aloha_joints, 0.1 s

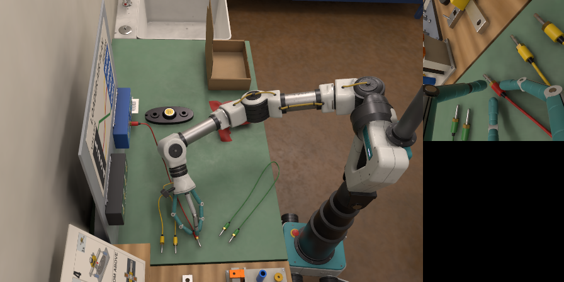R joints 73 6 -76 44 -64 79 -87, 583 205 27, -34 66 -67, 30 -60 -74, 23, tips 0 -18 200, 15 9 199, -15 8 200. Torso joints 348. Camera 591 759 1314, -3 -59 -81, -100 -6 7
[1.282, 0.102, -1.319, 0.769, -1.118, 1.386, -1.522, 0.13, 0.000, -0.018, 0.200, 0.015, 0.009, 0.199, -0.015, 0.008, 0.200, 0.348]

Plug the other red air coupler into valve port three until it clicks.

[1.264, 0.091, -1.325, 0.765, -1.125, 1.366, -1.528, 0.13, 0.000, -0.018, 0.199, 0.016, 0.009, 0.200, -0.016, 0.009, 0.200, 0.348]
